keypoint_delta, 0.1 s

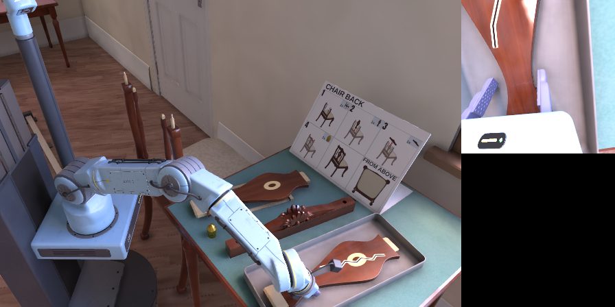R 219 906 555, 50 83 24, 43 0 -90, 72. Base. Camera 1645, 0 62 78, 100 0 0

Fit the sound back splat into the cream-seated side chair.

R500486495500499500499499500
